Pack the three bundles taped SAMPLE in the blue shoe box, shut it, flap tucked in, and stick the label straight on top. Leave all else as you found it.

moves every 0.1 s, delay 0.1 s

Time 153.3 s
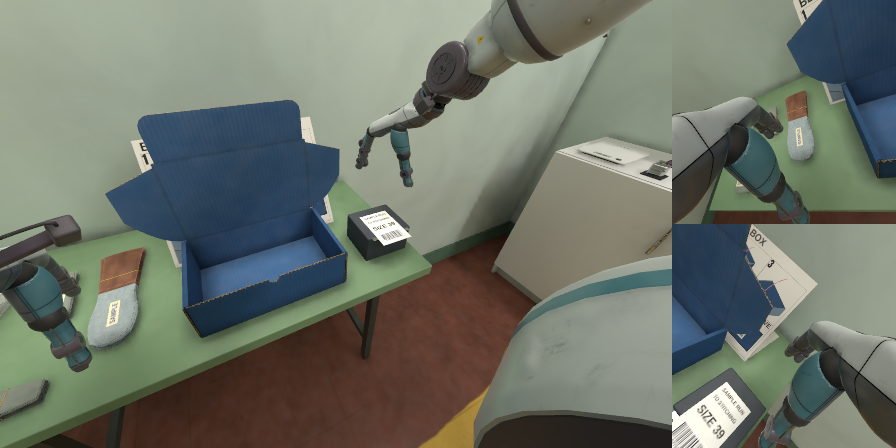C538 R536575398500600499428501570119t521486652i530630654m506630655e611449312 L415583301500600500571500429119t522514652i530370654m506370654e365549190 E455538

hold
E510500
E534499
E568498
E602497
E625497
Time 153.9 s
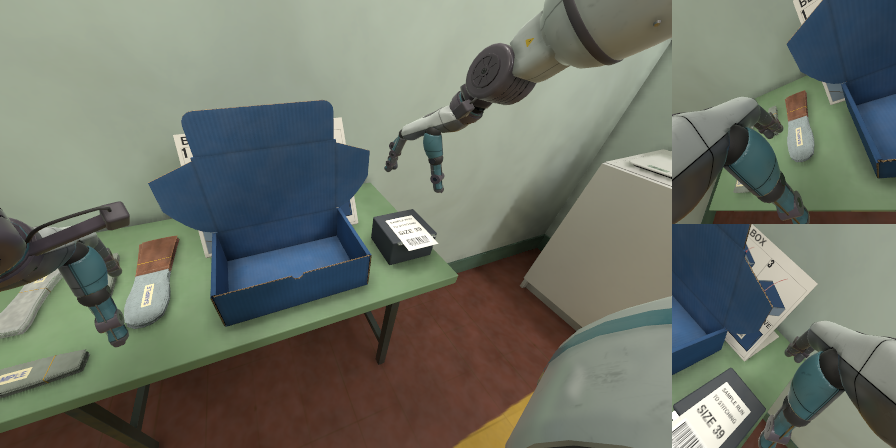C538 R562575391500600499440501580119t521486652i530630654m506630655e622449295 L427583314500600500559500419119t522514652i530370654m506370654e361549213 E464538

E632497
E621497
E594497
E558498
hold
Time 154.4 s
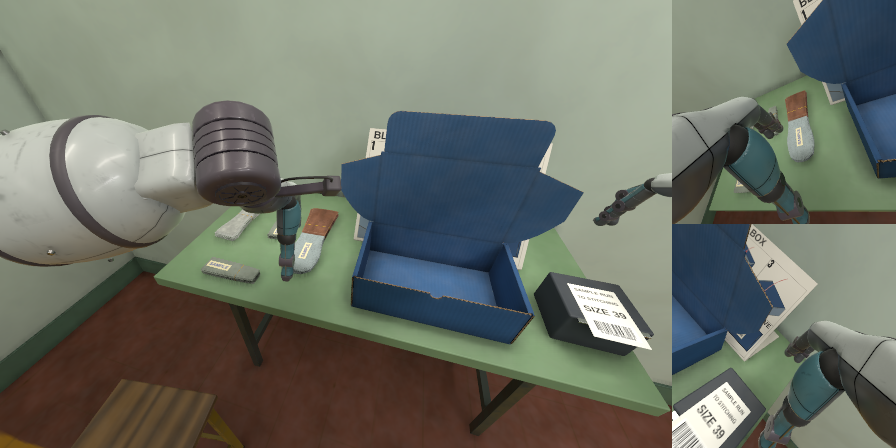C537 R645576331500600499496501600119t521486652i530630654m506630655e639449217 L490583345500600500502500400119t522514652i530370654m506370654e377550299 E498537

hold
hold
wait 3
B499501499
B496504494
B490511484
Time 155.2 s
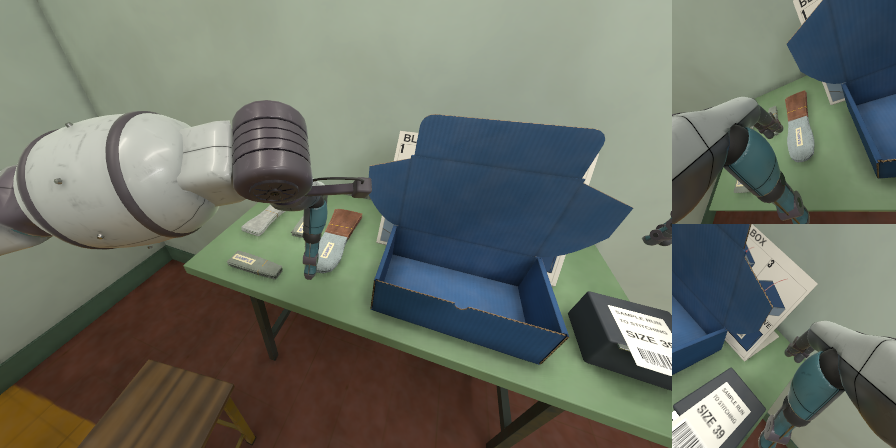C537 R651576322500600499502501600119t521486652i530630654m506630655e638449209 L497583345500600500496500400119t522514652i530370654m506370654e382550307 E502537

B483519472
B477526461
B472531454
B469535449
B467537446
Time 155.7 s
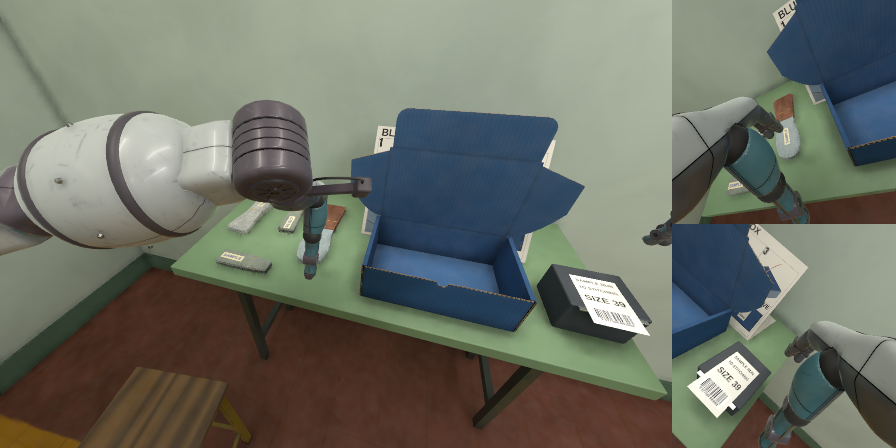C537 R651576322500600499502501600119t521486652i530630654m506630655e638449209 L497583345500600500496500400119t522514652i530370654m506370654e382550307 E502537

B468537446
B470535449
B473531455
B478525463
B484518472
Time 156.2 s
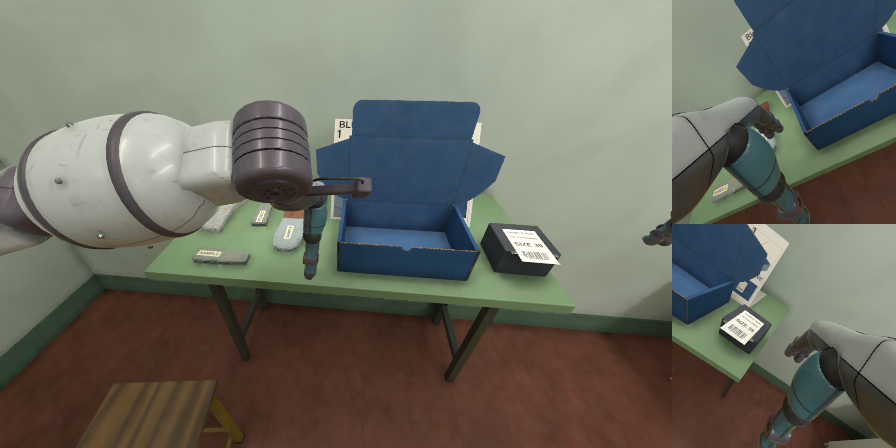C537 R651575322500600500502500600119t521486652i530630654m506630655e638449209 L497583346500600500496500400119t522514652i530370654m506370654e382550308 E502537

B490510483
hold
hold
hold
hold
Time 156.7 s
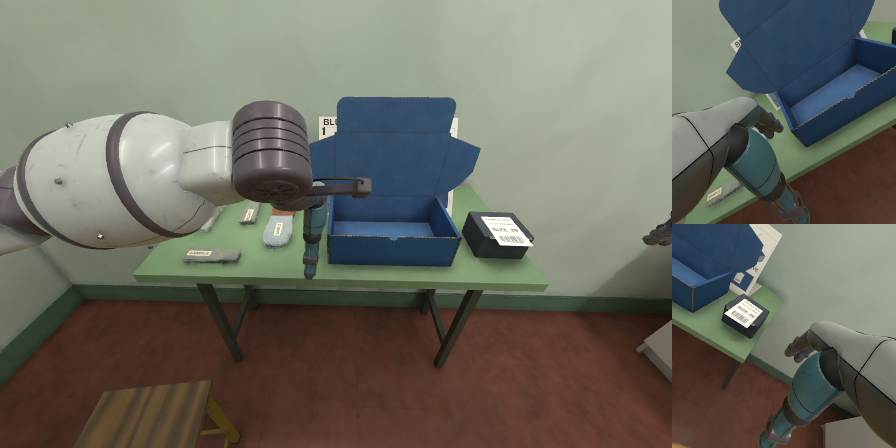C537 R651576322500600500502500600119t521486652i530630654m506630655e638449209 L497583345500600500496500400119t522514652i530370654m506370654e382550307 E502537

hold
hold
hold
hold
hold
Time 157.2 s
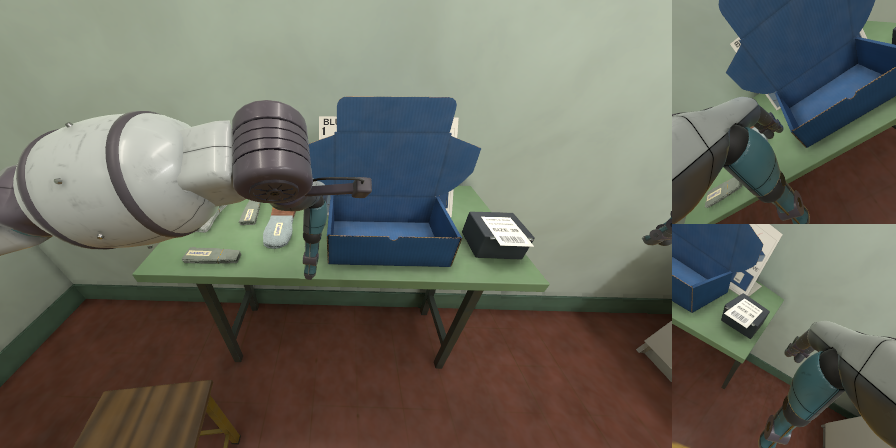C537 R651575322500600499502501600119t521486652i530630654m506630655e638449209 L497583345500600500496500400119t522514652i530370654m506370654e382550307 E502537

hold
R500499501501500500500
R501499503502499500500
R501498504504498500500
R502498506505498500500
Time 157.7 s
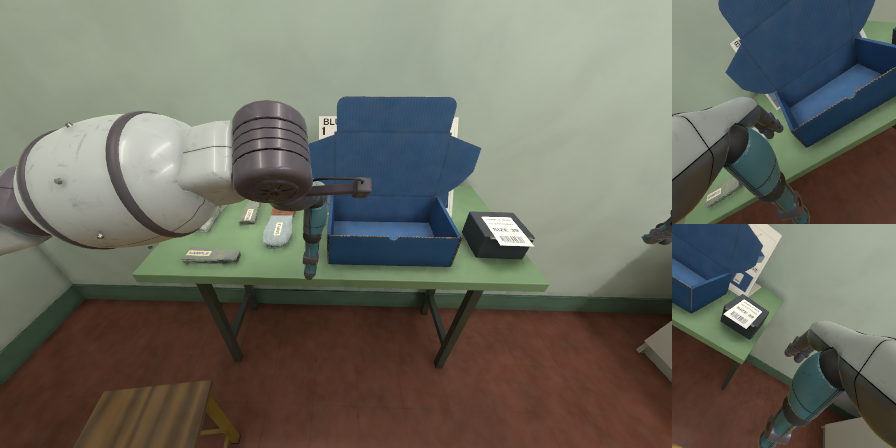C537 R651575323500600501502499600119t521486652i530630654m506630655e639450208 L497583345500600500496500400119t522514652i530370654m506370654e382550307 E502537

R502497507506498500500e510510491
R503496509507497500500e512512490
R504495510509497499500e515515487
R504495511510497499500e518519485
R505495513511497499500e520522485
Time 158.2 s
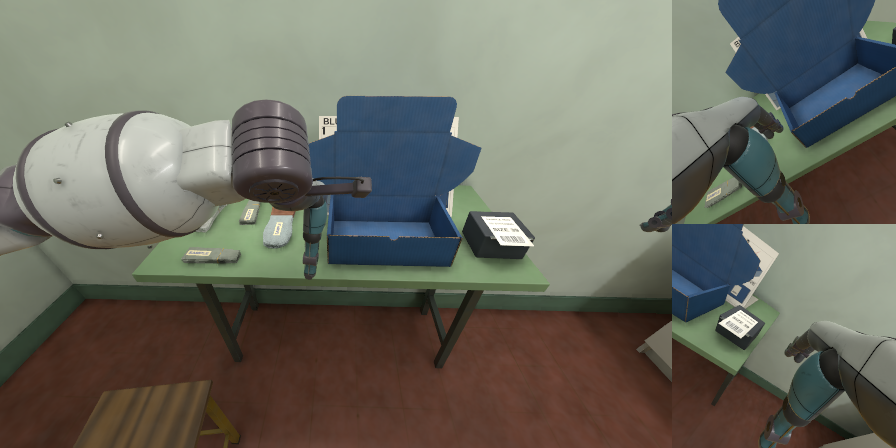C537 R652573327500599512497488599119t521486652i530630654m506630655e645456203 L497583345500600500496500400119t522514652i530370654m506370654e382550307 E502537

R506494514512497498500e521526485
R507493516513497497500
R507493517513498497500
R508494518513499496500
R508494518513499495500e523537488
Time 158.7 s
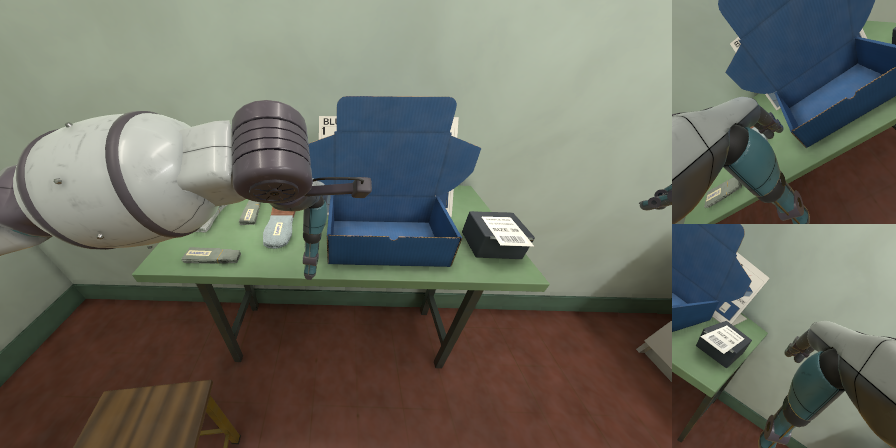C537 R655570336502594533492468594119t521486652i530630654m506630655e655469196 L497583345500600500496500400119t522514652i530370654m506370654e382550307 E502537

R507494519513500495500e525542488
R507495519512501495500e524545491
R507496520511501494500e523546495
R505498521510502493500e522548499
R504499522509502493500e520548503
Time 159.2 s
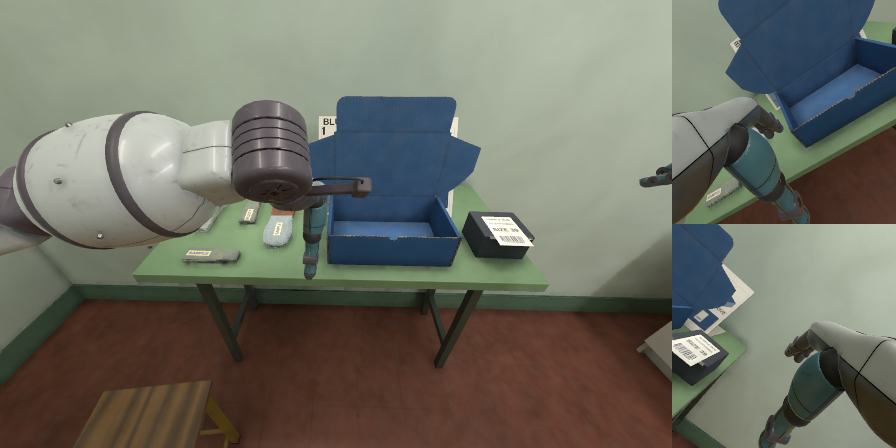C537 R659567347510585552488449585119t521486652i530630654m506630655e667489191 L497583345500600500496500400119t522514652i530370654m506370654e382550307 E502537

R501500522508502492500e519551505
R499501523506502492500e517551510
R495502524504502492500e515550515
R491503524502502492500e512547520
R487503524501501492500e510547522
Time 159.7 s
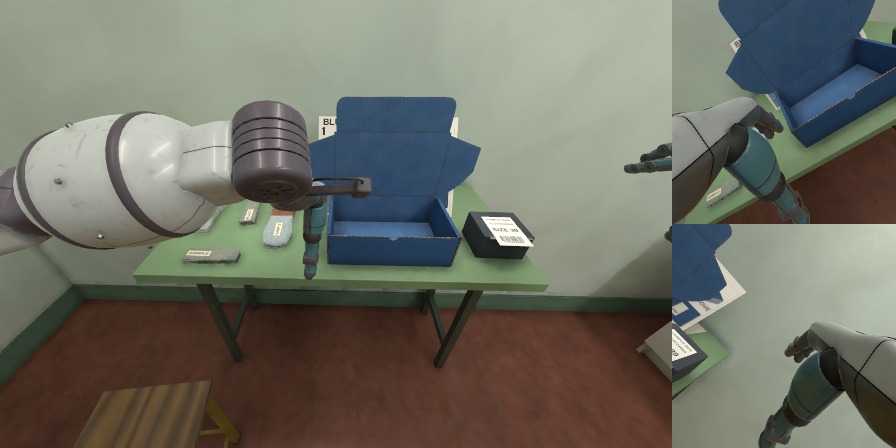C537 R660566359523576561484441579119t521486652i530630654m506630655e676514195 L497583345500600500496500400119t522514652i530370654m506370654e382550307 E502537

R483503524500500493500e508545525
R480503525498499493500e506543529
R476502524497499494500e503538532
R474502522496499497500e501532533
R473500519495499500500e500527531
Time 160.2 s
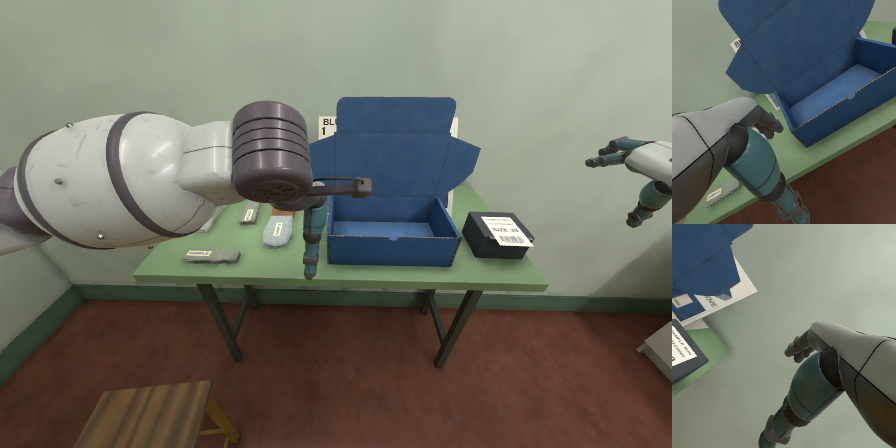C537 R651568371532574560476445580119t521486652i530630654m506630655e680536209 L497583345500600500496500400119t522514652i530370654m506370654e382550307 E502537

R475498515493499503500e499519529
R476498511493500505500
R479496507493502507500
R480499504493503509500
R482497502493503511500e497503518
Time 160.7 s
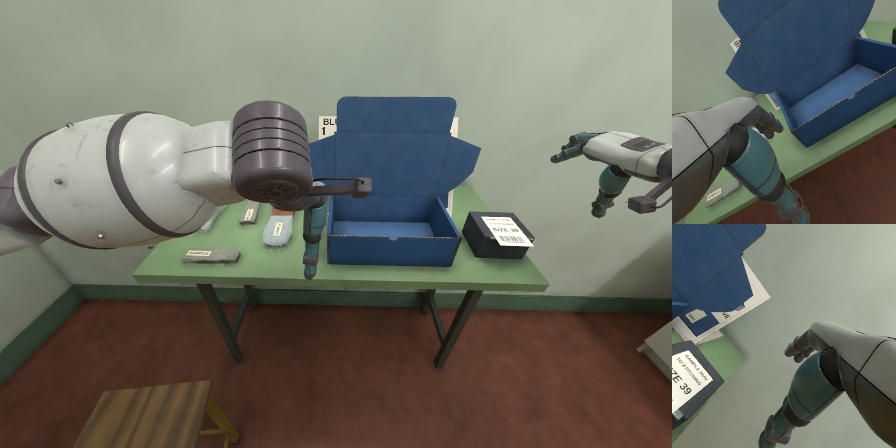C537 R638568378527582551479453586119t521486652i530630654m506630654e679546224 L497583345500600500496500400119t522514652i530370654m506370654e382550307 E502537

R484496500493503511500e497499516
R486495499493503510500e498496513
R487496498493504510500
R487496497493504509500
R487496497494503508500
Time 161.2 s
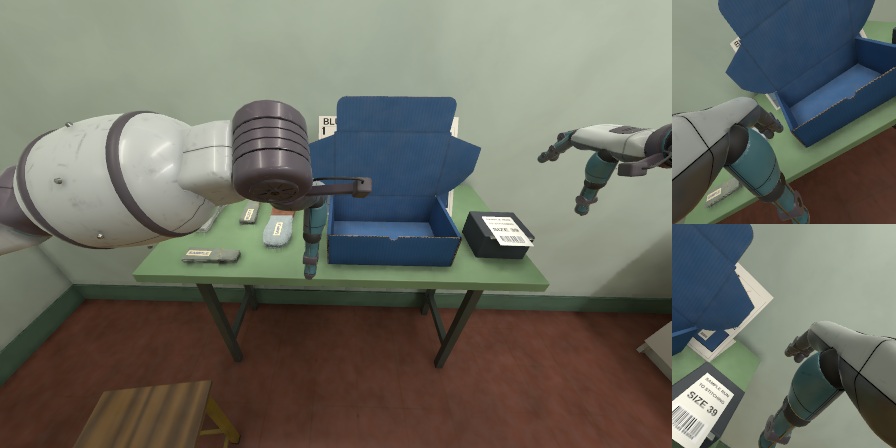C537 R629566377514591539492462592119t521486652i530630654m506630655e677546231 L497583345500600500496500400119t522514652i530370654m506370654e382550307 E502537

R489497497494502507500e499496507
R491496497495502506500
R492496497496502505500
R492498497496502505500
R494497498497501504500
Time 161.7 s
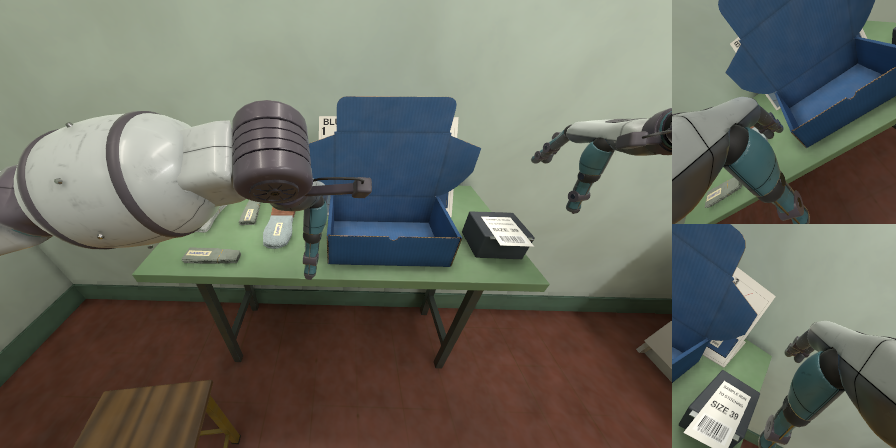C537 R623565375504596529501471596119t521486652i530630654m506630654e676546236 L497583345500600500496500400119t522514652i530370654m506370654e382550307 E502537

R497498499
R499499499499500501500
hold
hold
hold
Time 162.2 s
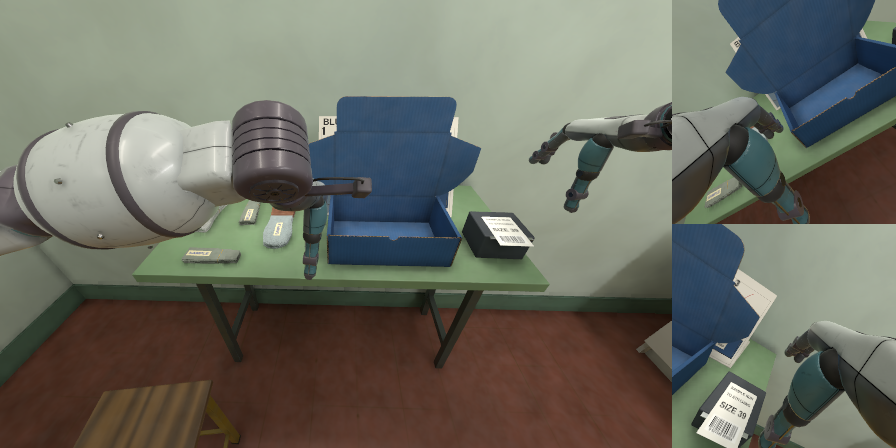C537 R622564374501597526503474597119t521486652i530630654m506630654e676546237 L497583345500600500496500400119t522514652i530370654m506370654e382550307 E502537

L495503505500505500500t500497501i500503501m500503500
L488506511500510500500t500494501i500507501m500507500
L480510516500515500500t500490501i500510501m500510500
L475513519500518499500t500489500i500510500m500511500
L474516522500519499500t500489500i500510500m500511500
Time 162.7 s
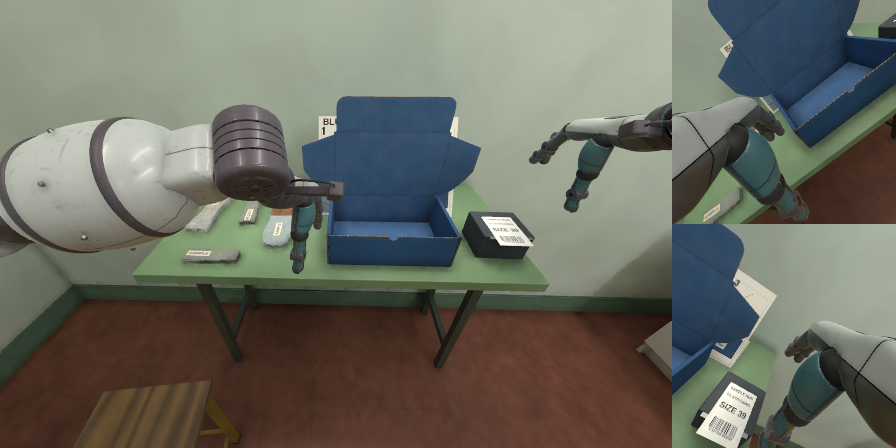C537 R622564375500597526503474597119t521486652i530630654m506630654e676546237 L492586350500600500480500402107t522505653i530379655m506378654e376551302 E502537

L476516525500519499500t499489500i500510500m500511500
L482515530500520499500t499494500i500509500m500505500e483503482
Re500497500 L487513536500520499500t500494500i500504500m500505500e492502491
R500500501 L492512541500520499500t500499500i500499500m500501500e499503499
L493511543500519499500t500493500i500502500m500503500
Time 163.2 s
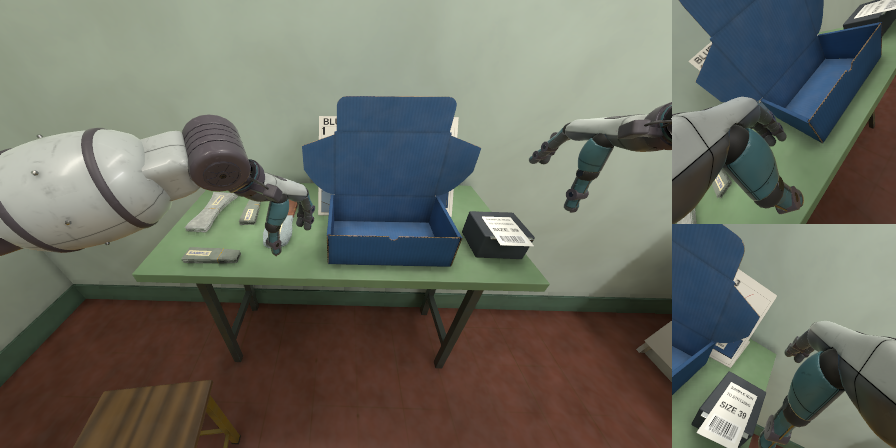C537 R622564375501597526503474597119t521486652i530630654m506630654e676545237 L482593365500600500448499415082t521493653i530392655m506390654e366554292 E502537

L491511543501519499500t500499500i500501500m500501500
L486511542501520499500t500497500i500501500
L478512538500520499500t501491500i500506500m500505500
L471513535500519500500t500501500i500501500m500502500
L468512531501519500500
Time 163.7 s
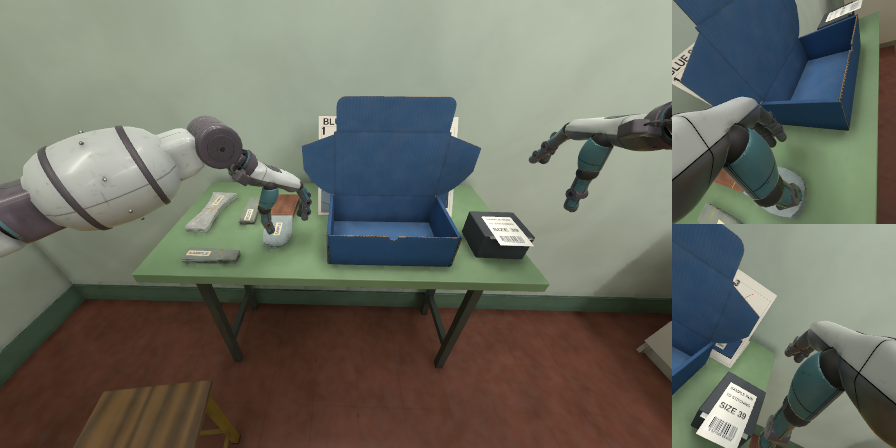C537 R621564375501597526503474597119t521486652i530630654m506630654e676545237 L475599386500600499422500438072t522486653i530395655m506393654e370557295 E502537

L470511529501520500500e508506506
L477508528500520500500e515503513
L486505528500520500500
L495502528500520500500
L501501528500519500500
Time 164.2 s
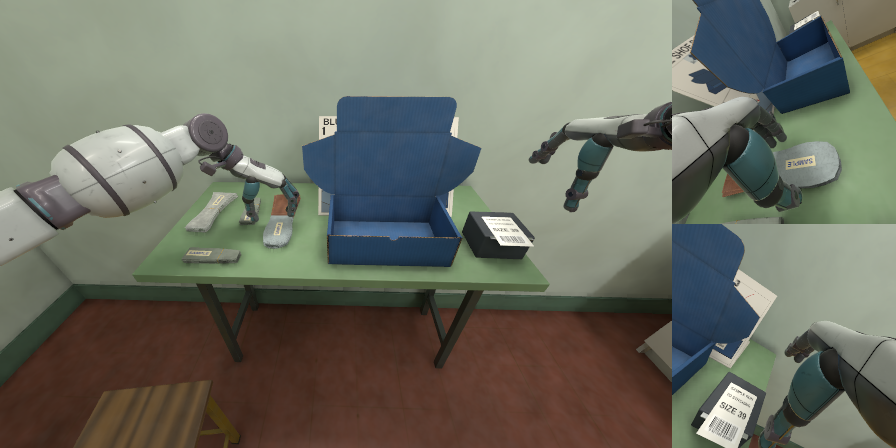C537 R621564375501597526503474597119t521486652i530630654m506630654e676545237 L463603401501600500405501469077t521491653i530393655m506393654e376560301 E502537

L506502527500518501500
L509505524501516501500
L509509517501512501500
L506512510500507501500
L502508504
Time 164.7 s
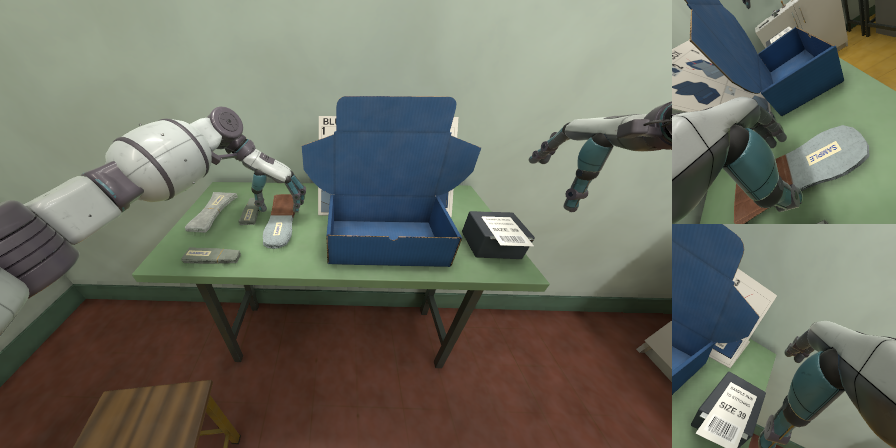C537 R621564375501597526503474597119t521486652i530630654m506630654e676545237 L466606413501600500400501496077t521491653i530393655m506393654e394561314 E502537

hold
L500500500
hold
hold
hold
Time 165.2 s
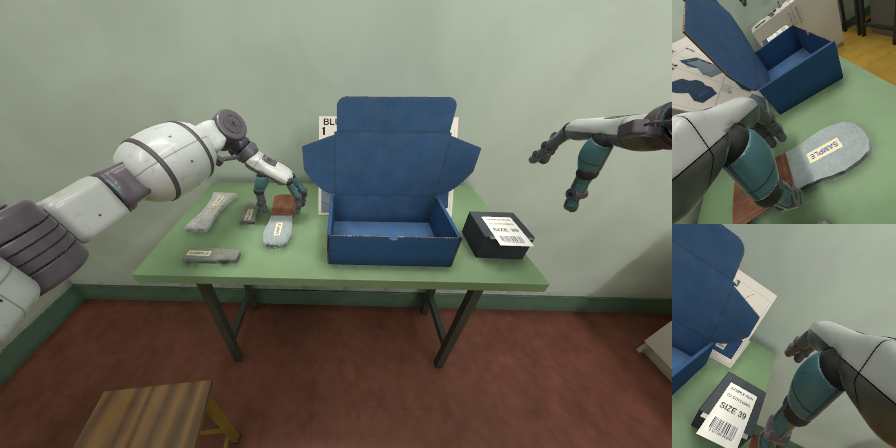C537 R621564375501597526503474597119t521486652i530630654m506630654e676545237 L466607414501600500400501497077t521491653i530393655m506393654e397562315 E502537

L500501500
L499503500
L499505500
L500506500e498499498
L500506500
L500505500
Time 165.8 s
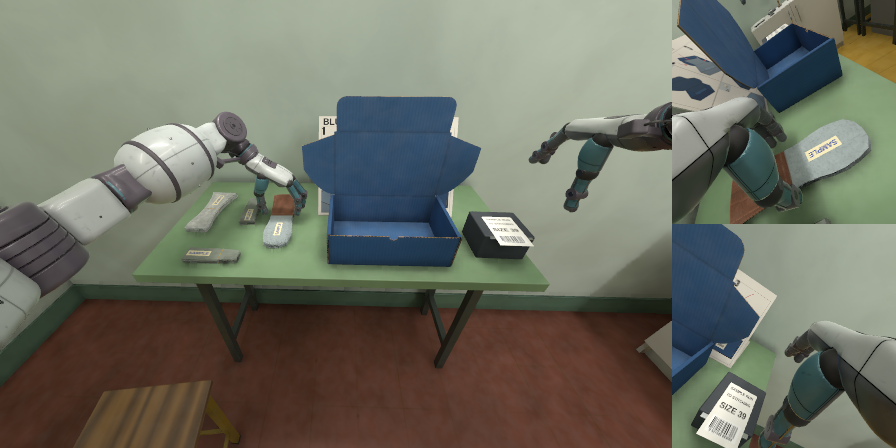C537 R621564375501597526503474597119t521486652i530630654m506630654e676545237 L466609413501600500400501497077t521491653i530393655m506393654e397562315 E502537

L500506500500499500500
L500505500
L499505500
L500505500
L500506500
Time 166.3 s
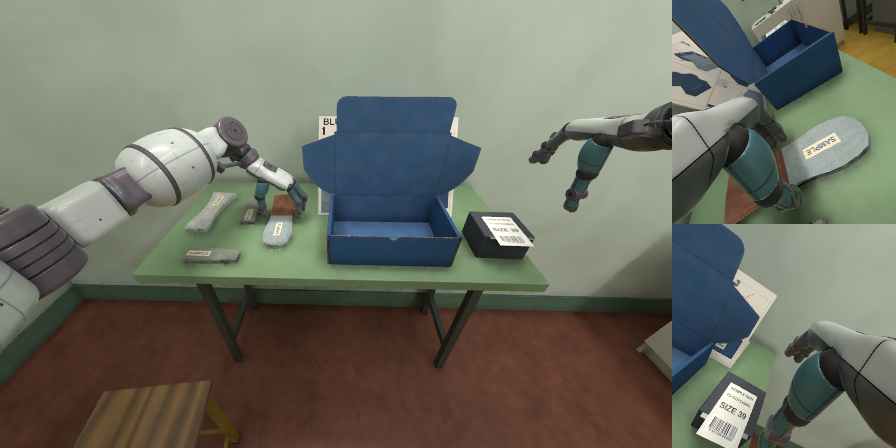C537 R621564375501597526503474597119t521486652i530630654m506630654e676545237 L466612413501600500400501496077t521491653i530393655m506393654e397563314 E502537

L500506500
L500505500
L500505500
L500500500
hold
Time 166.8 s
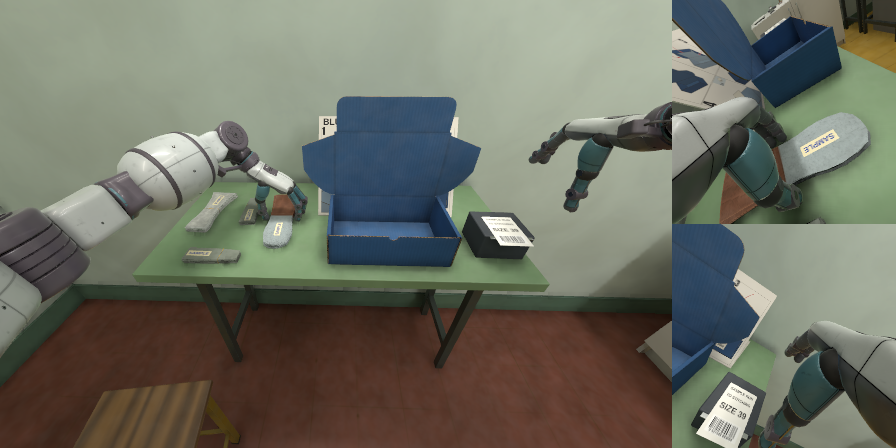C537 R621564375501597526503474597119t521486652i530630654m506630654e676545237 L466614414501600500400501496077t521491653i530393655m506394654e397564314 E502537

hold
hold
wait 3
L500499500t500498500i500501500m500502500
Lt500495500i500504500m500505500
Lt500491500i500508500m500508500
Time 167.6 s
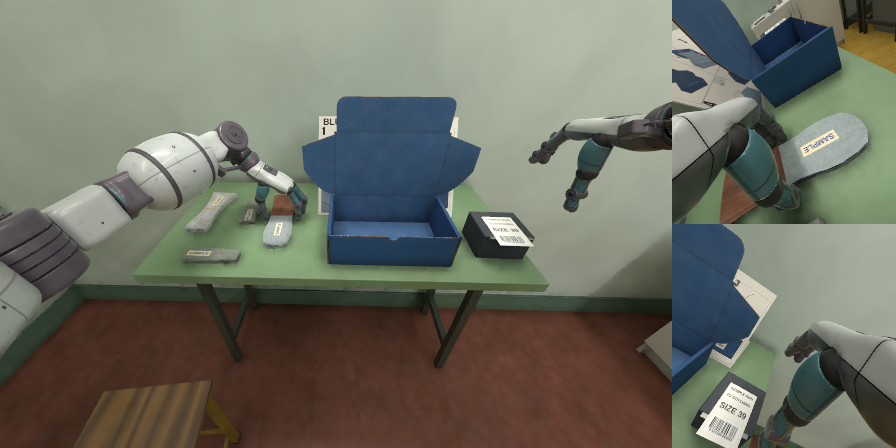C537 R621564375501597526503474597119t521486652i530630654m506630654e676545237 L466614413501600500400501496077t521491653i530393655m506393654e397564314 E502537

Lt500489500i500510500m500510500
Lt500501500i500511500m500502500
Lt500497500i500502500
Lt501485499i500507499m500504499
Lt502472496i500512498m500508498
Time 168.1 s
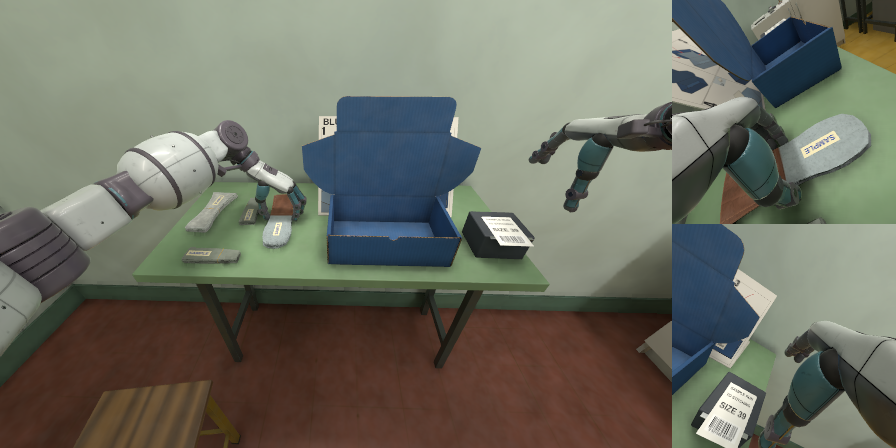C537 R621564375501597526503474597119t521486652i530630654m506630654e676545237 L466614413501600500400501496067t521488653i530403655m506400655e397564314 E502537

L500499500t502470495i500516497m500509498
L500495500t502470495i500519497m500512498
L500488500i499520497m500513498
L500478500
L500471500
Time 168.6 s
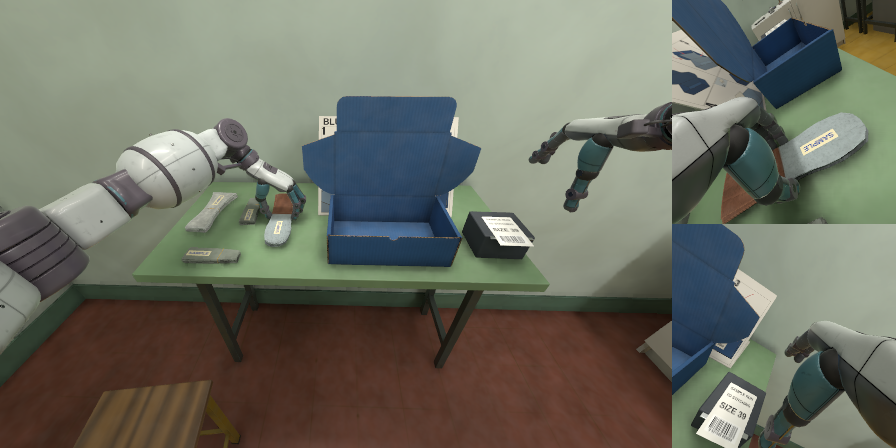C537 R621564375501597526503474597119t521486652i530630654m506630654e676545237 L466612413501600500400501496056t522480653i530404654m506402654e397563314 E502537

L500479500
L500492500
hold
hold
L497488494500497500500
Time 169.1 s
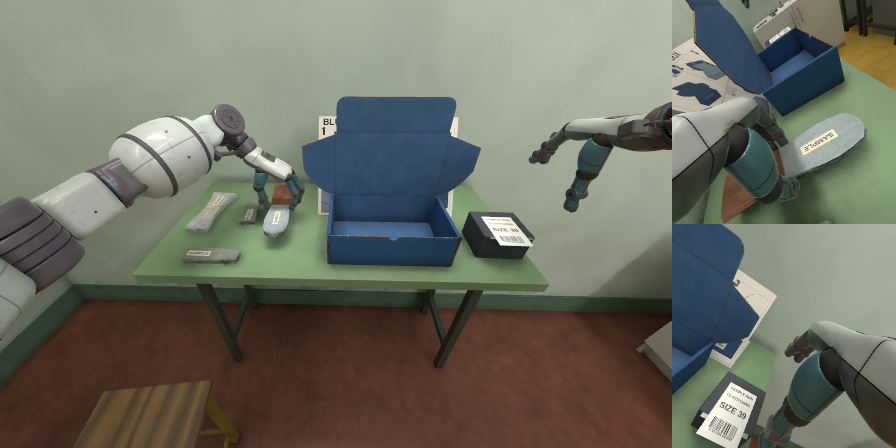C537 R621564375501597526503474597119t521486652i530630654m506630654e676545237 L466604414501600500400501496052t522478653i529407654m506405654e397560315 E502537

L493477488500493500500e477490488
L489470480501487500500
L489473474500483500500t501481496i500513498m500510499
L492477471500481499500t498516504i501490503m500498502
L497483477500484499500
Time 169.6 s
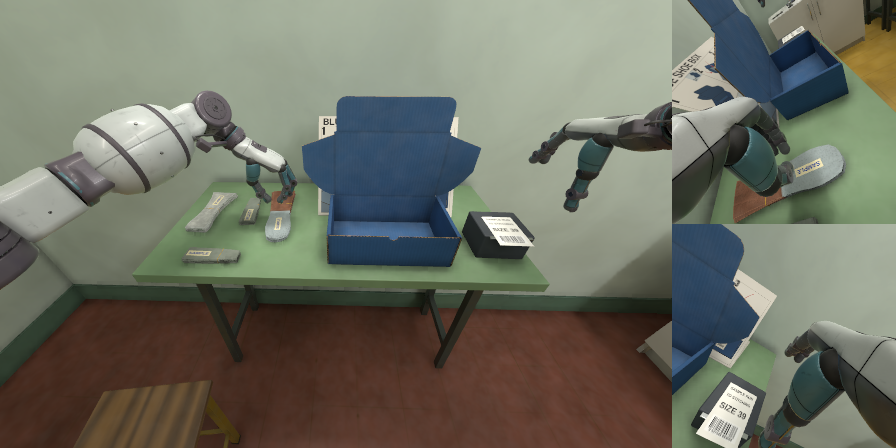C537 R621564375500597526503474597119t521486652i530630654m506630654e676545237 L462594406500600500402500480015t523454648i529423652m506414652e384556308 E502537

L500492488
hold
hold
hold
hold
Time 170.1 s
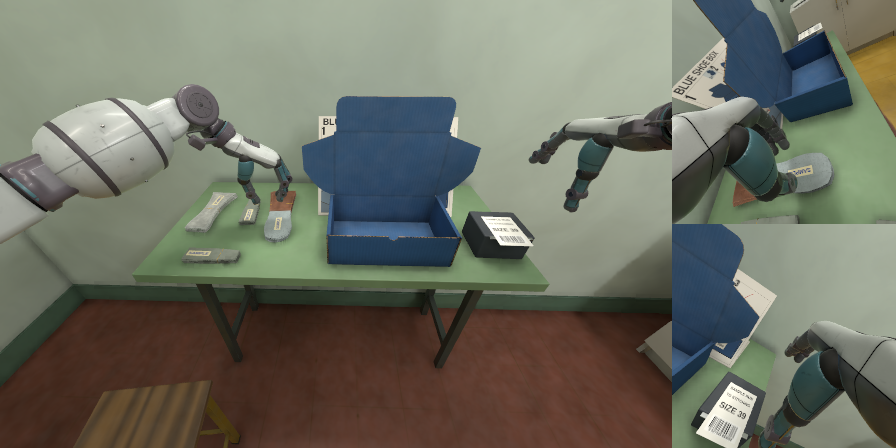C537 R621564375501597526503474597119t521486652i530630654m506630654e676545237 L462589400501600500406501466042t521473653i530411655m506411654e376555302 E502537

L498506507500503500500
L497515516500507500500t500504500i500496500m500497500
L500524525500510500500t500507500i500493500m500493500
L504528530500512500500t500510500i500490500m500490500
L507529532500513501500t500511500i500489500m500489500
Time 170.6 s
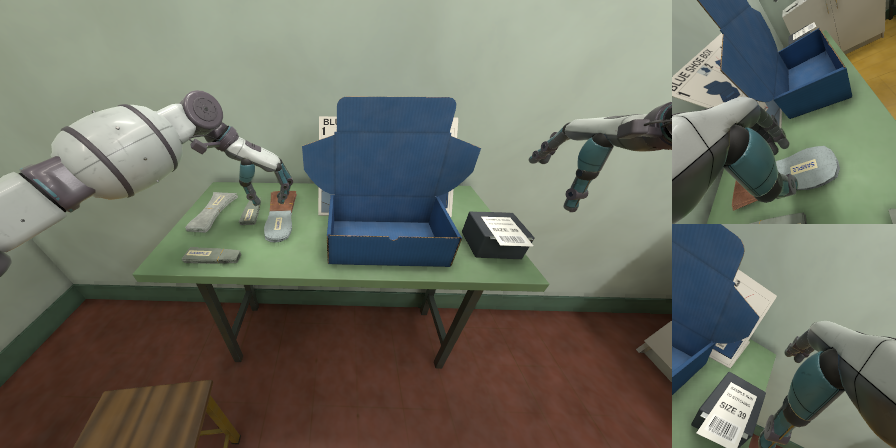C537 R621564375501597526503474597119t521486652i530630654m506630654e676545237 L461595406501600500403501474048t521476653i530408655m506408654e382558306 E502537

L507527530500512501500t500512500i500489500m500489500
L506521523500509501500i500492500
L504514516501506501500
L502507508501503501500
Le503496502
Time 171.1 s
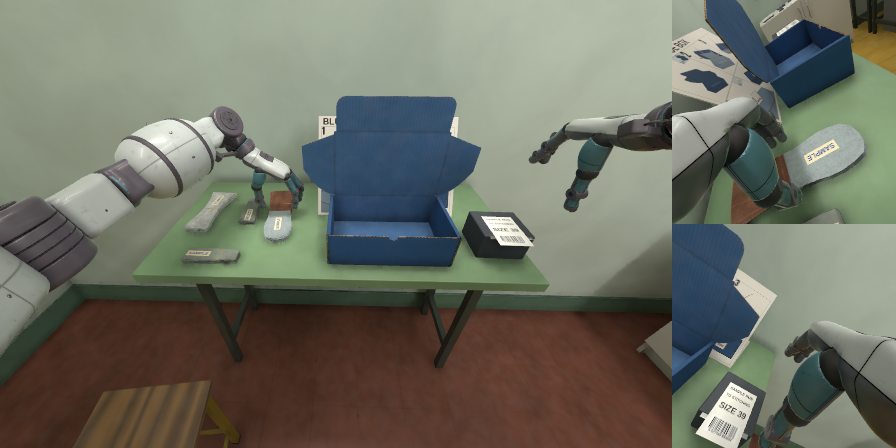C537 R621564375501597526503474597119t521486652i530630654m506630654e676545237 L464607419501600499400501492076t521490653i530394655m506394654e401561317 E502537

hold
L499499500501500500500
hold
hold
L500502501
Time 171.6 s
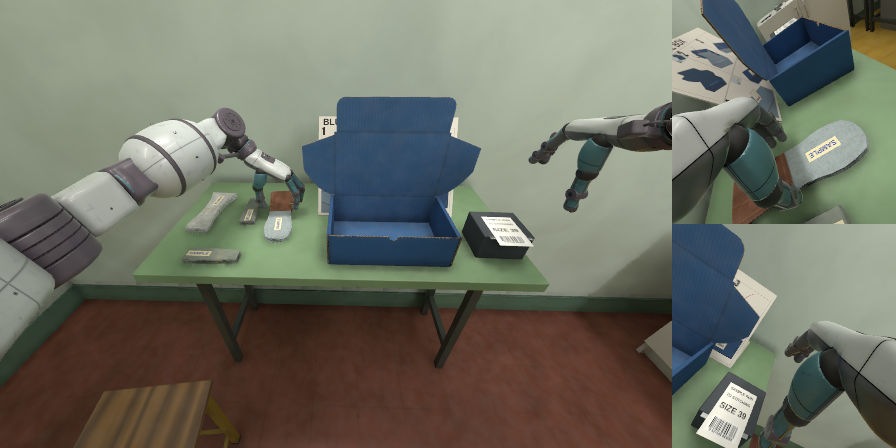C537 R621564375501597526503474597119t521486652i530630654m506630654e676545237 L464608420500600500400501493077t521491653i530394655m506394654e401560317 E502537

L500504500500499500500
L500506500
L500506500500499500500
L500505500500499500500
L500505500500499500500
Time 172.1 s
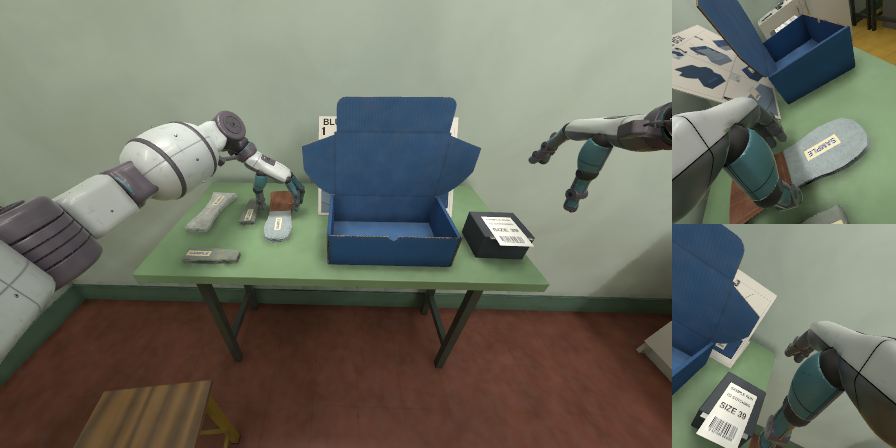C537 R621564375501597526503474597119t521486652i530630654m506630654e676545237 L464609420501600500400501492077t521491653i530394655m506394654e401561317 E502537

L499506500500499500500
L499506500500499500500
L500506500500499500500
L500505500
L500506500
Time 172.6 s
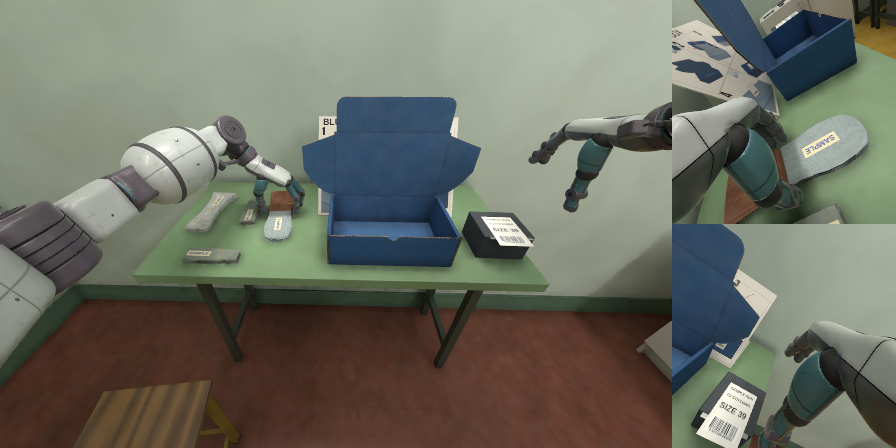C537 R621564375501597526503474597119t521486652i530630654m506630654e676545237 L464612420501600500400501491077t521491653i530394655m506394654e401563317 E502537

L500505500
L500505500
L500506500
L500500500m500499500
Lt501500500i500499499
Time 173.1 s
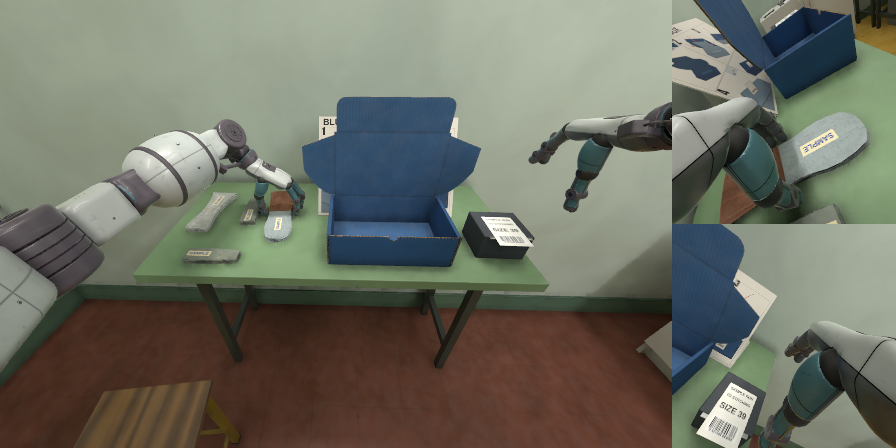C537 R621564375501597526503474597119t521486652i530630654m506630654e676545237 L464614420501600500400501490077t521491653i530394655m506394654e401564317 E502537

Lt501500500
hold
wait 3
L500499500t500497500i500503500m500502500
Lt500494500i500507500m500505500
Lt500491500i500510500m500508500
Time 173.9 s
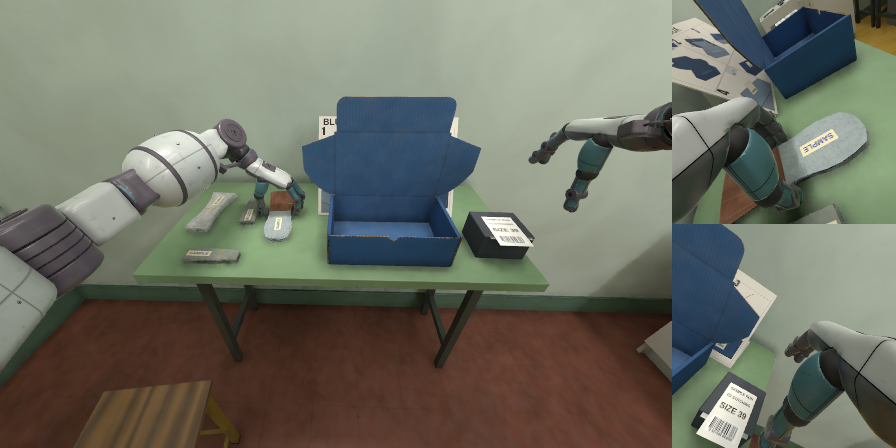C537 R621564375501597526503474597119t521486652i530630654m506630654e676545237 L464614420501600500400501490076t522490653i530394654m506394654e401564316 E502537

Lt500489500i500511500m500510500
Lt500501500i500506501m500502500
Lt500490500i500505500m500502500
Lt501479498i500511499m500504499
Lt502469495i499516497m500507498
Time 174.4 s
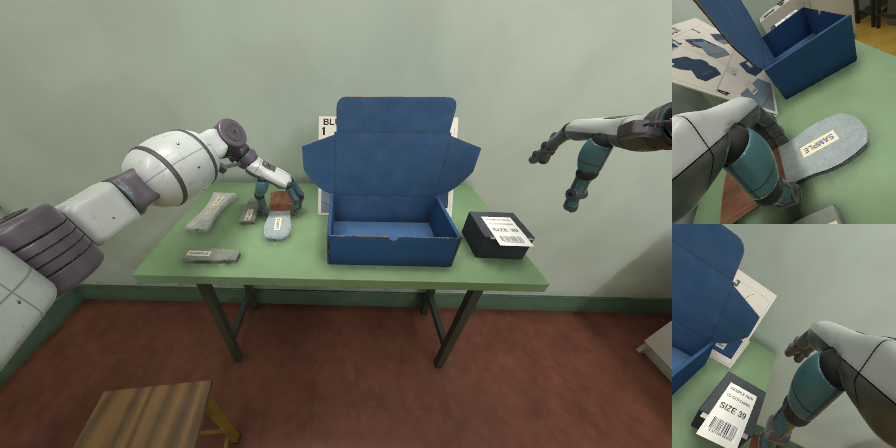C537 R621564375501597526503474597119t521486652i530630654m506630654e676545237 L464614420501600500400501490065t522486653i530402655m506399655e401564317 E502537

L500499500t502472495m500508498
L501495500t502471495i499520497m500511498
L501488500i500520497m500511498
L500478500t502473495i500521497m501512498
L499471500i500519497
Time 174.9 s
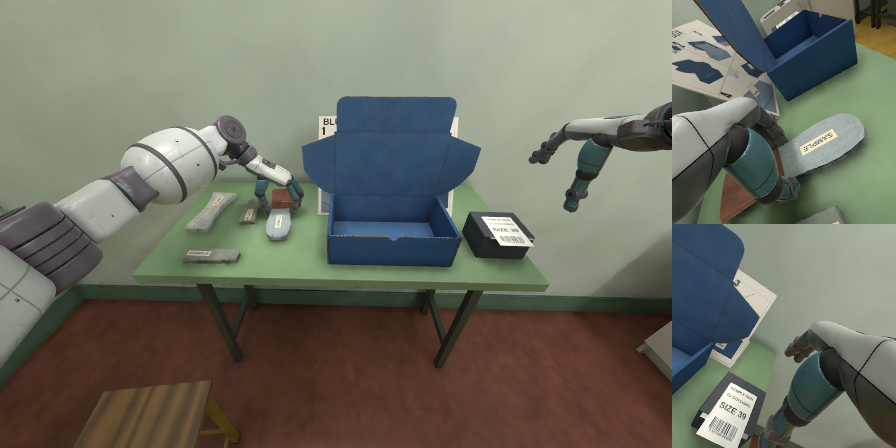C537 R621564375501597526503474597119t521486652i530630654m506630654e676545237 L464611420501600500400501490055t522479653i530405654m505403654e401563316 E502537

L500479500
hold
Lm500507499
hold
L500498500
